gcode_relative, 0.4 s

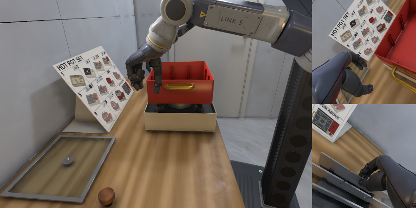R 631 -161 74, 0 0 -100, 97 26 0, 0, tips 15 41 125, 24 55 126, 6 55 126, -10 40 65, -21 39 59. L 402 415 207, 0 0 -100, -97 26 0, 50, tips 15 -14 125, 24 -79 126, 6 -79 125, -10 -40 66, -21 -39 59. Base. Camera 176 883 399, 36 -83 -43, -93 -37 -5

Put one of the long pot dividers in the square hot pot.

T1 G91 G1 X0.2 Y-0.1 Z21.4
T1 M100 (thumb) 1.0 5.3 -2.2
T1 M100 (index) -1.0 -3.2 -0.9
T1 M100 (middle) -0.2 -2.2 -0.3
T1 M100 (ring) 0.0 0.0 -2.2
T1 M100 (little) 0.8 1.0 -2.1
